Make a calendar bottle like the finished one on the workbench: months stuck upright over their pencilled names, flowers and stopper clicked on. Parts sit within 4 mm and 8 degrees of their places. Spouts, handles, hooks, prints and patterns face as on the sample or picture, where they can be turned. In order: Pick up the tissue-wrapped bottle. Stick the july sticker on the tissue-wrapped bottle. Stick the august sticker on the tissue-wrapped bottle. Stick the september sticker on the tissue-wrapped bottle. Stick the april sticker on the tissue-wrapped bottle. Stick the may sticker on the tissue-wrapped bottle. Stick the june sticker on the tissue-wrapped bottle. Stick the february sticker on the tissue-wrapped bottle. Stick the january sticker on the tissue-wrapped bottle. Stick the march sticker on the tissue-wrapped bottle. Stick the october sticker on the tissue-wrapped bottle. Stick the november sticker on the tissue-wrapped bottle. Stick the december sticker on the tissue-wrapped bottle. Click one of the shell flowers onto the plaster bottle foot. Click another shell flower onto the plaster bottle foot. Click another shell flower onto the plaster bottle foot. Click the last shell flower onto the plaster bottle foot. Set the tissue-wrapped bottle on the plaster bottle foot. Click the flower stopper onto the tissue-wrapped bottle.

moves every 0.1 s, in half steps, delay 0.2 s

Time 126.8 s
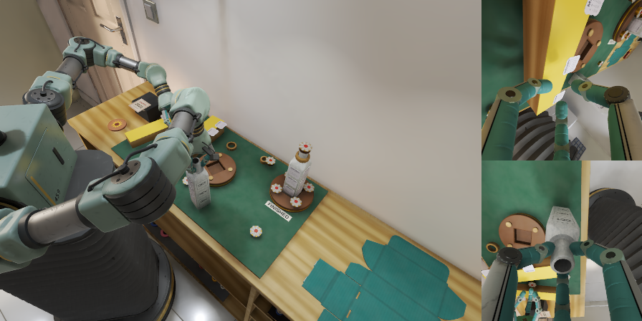C549 R471664391499600501404500473023t500481646i516511646m483511646e459597321 L444692467543567439590461520030t500523647i520488647m480489647e350634504

R498494496502386501500t502518491 L457504618503498502500
R497494498500376500500t502518491 L457506618
R497494498501374498500t502518491i476486485 L457508618502498504500
R497494498501374498500t502518491 L457510618
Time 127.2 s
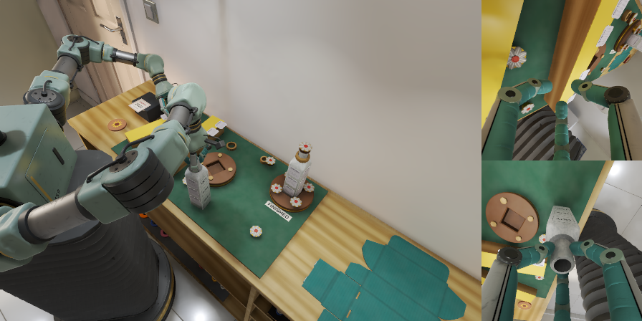C549 R471664391499600500433500425023t500481646i516511646m483511646e459596322 L437694489542568440590461520030t500523647i520488647m480489647e347633503

R498496496501386498500t502518491 L458514616502498504500
R499496497500406500500t502518491 L459520615
R499496497500434500500t502518491 L464530596502496504500
Rt502518491 L476542568
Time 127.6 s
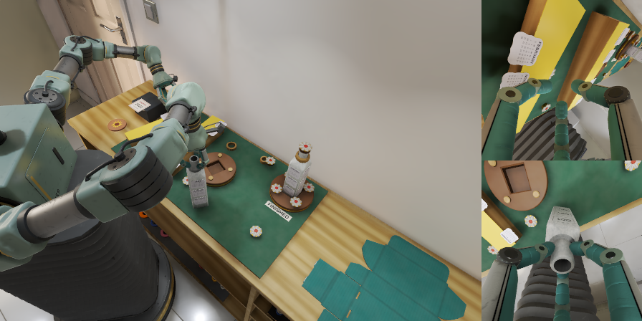C549 R471664391500600500501500400023t500481646i516511646m483511646e458596321 L429696511542569441591463521030t500523647i520488647m480489647e352635504

Rt502518491 L486542536
Rt502518491 L494526513
Rt502518491
Rt502518491
